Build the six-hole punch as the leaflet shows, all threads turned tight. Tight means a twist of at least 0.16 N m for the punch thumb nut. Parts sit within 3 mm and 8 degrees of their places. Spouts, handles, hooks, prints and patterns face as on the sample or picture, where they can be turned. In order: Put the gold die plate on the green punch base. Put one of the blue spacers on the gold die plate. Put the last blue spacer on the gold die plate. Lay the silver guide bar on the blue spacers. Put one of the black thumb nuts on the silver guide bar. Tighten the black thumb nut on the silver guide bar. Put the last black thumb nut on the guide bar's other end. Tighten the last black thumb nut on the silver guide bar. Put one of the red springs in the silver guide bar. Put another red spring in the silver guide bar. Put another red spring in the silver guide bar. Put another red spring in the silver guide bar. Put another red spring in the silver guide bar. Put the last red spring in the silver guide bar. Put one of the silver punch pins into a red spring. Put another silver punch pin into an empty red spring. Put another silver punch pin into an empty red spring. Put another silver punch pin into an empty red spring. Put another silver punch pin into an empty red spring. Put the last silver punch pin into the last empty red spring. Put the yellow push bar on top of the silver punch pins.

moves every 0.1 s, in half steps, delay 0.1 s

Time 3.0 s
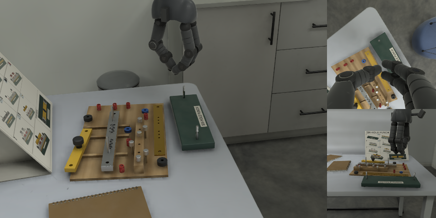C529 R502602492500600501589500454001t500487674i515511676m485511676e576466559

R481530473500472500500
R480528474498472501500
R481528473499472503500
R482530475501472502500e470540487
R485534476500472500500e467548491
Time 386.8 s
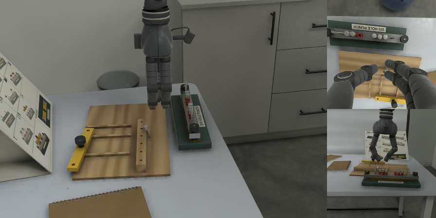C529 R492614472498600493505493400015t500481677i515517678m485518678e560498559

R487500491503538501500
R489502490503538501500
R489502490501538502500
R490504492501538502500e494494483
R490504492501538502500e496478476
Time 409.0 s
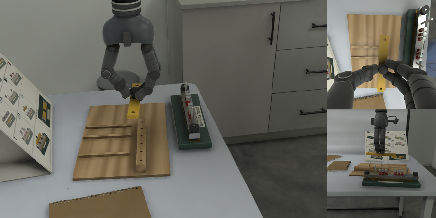C529 R480605469500600500600500501011t500483676i515518678m485515677e558481539

R595474551501494497500e548472577
R586488545e541480563
R568510535501496497500e527500551
R546528523e511516534
R521530513e498518516
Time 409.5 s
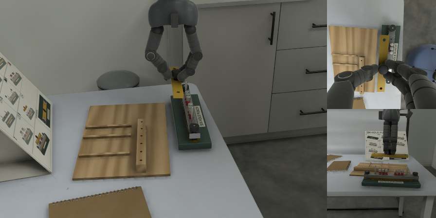C529 R504602482500600500600500506011t500483676i515518678m485515677e570475559

R507520501
hold
hold
R502496499
hold
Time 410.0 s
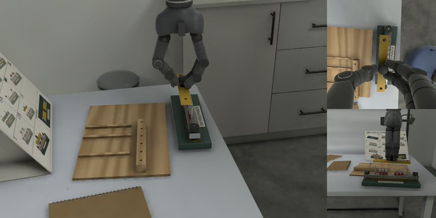C529 R506607484501600500600499506011t500483676i515518678m485515677e570478561

R502498499
hold
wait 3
R505498498
R510500498
R512502497
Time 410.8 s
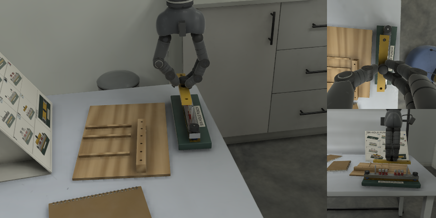C529 R507607484501600500600499506011t500483676i515518678m485515677e570478562

R510502498
R510500498
R510500498
R510500498
R508500499
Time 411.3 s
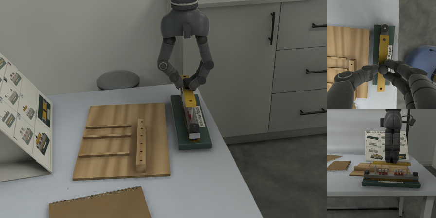C529 R509608484501600500600499506011t500483676i515518678m485515677e571478563

hold
R501500497
R501504497
R501506497
R501506497
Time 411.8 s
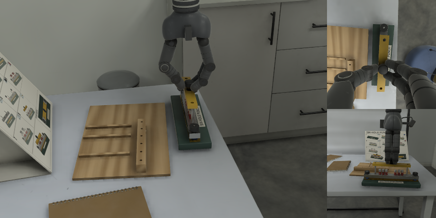C529 R510610484501600500600499506011t500483676i515518678m485515677e571479563

R501506497
R502506499
R502506499
R501508497
R501508497
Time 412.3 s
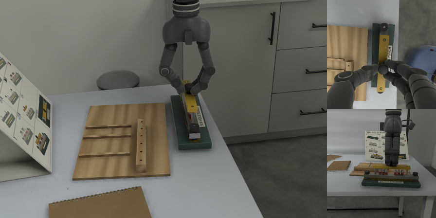C529 R510612484501600500600499506011t500483676i515518678m485515677e570481563

R501506497
R502504499
hold
hold
hold
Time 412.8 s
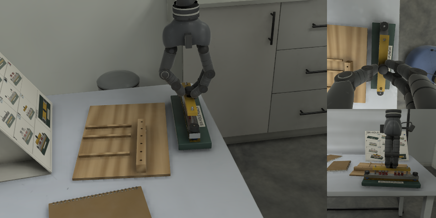C529 R510614484501600500600499506011t500483676i515518678m485515677e569482563

hold
hold
Rt500509497i500491497m500494498
Rt500499500i500499500m500499500
Rt500498500i500501500m500502500
Rt500498500i500503500m500503500
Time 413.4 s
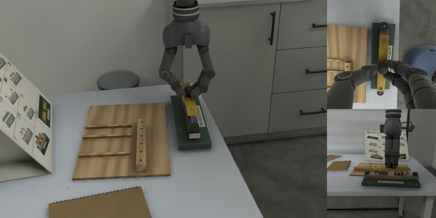C529 R510614484501600500600499506013t500481677i515518678m485515678e569482563

Rt500498500i500504500m500504500
Rt500493500i500508500m500509500
Rt500488499i500511499m500513500
Rt500491500i500508500m500510501
hold
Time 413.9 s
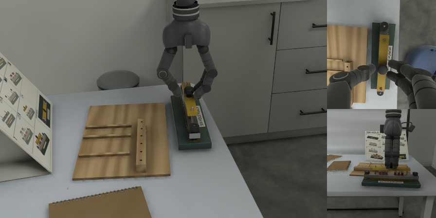C529 R510614484501600500600499506033t500471676i515527678m485526678e569482563

Rm500502500
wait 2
R501492497
R501484497
R501470497
R502454499
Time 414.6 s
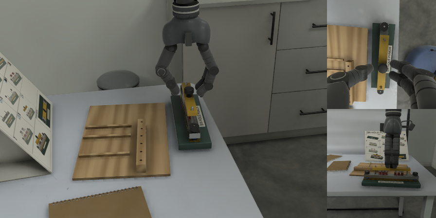C529 R510612484501600500600499506038t500469677i515530678m485529678e569481563

R493438499e515466493
R476424495e514458483
R453428493
R431448492
R422468493
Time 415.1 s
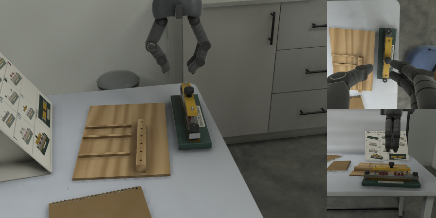C529 R503596483501600500600499506038t500469677i515530678m485530678e573472560

R431480494
R449486494
R465490496
R481492497
hold
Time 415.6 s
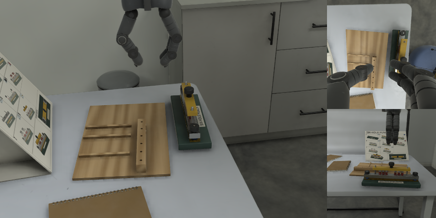C529 R488592482502600500600498506038t500469677i515530678m485530678e568472551

R499498498
hold
hold
hold
hold
hold
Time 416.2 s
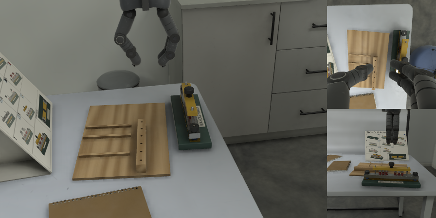C529 R487592482501600500600499506038t500469677i515530678m485530678e568472550

hold
hold
hold
hold
hold
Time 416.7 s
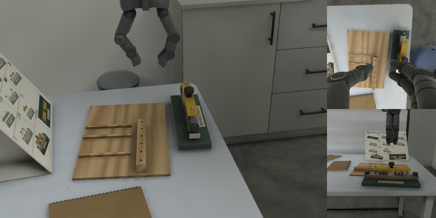C529 R487592482501600500600499506038t500469677i515530678m485530678e568472551

done
